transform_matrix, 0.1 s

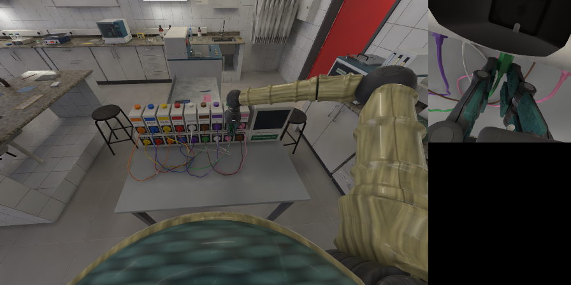R 759 -151 176, 5 0 -100, 0 -100 0, 16. Camera 129 -6 777, 67 -5 -74, -7 -100 0
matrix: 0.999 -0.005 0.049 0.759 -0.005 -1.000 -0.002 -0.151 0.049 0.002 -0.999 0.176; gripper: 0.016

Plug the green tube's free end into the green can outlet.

matrix: 0.996 -0.006 0.094 0.767 -0.006 -1.000 -0.001 -0.151 0.094 0.000 -0.996 0.175; gripper: 0.000
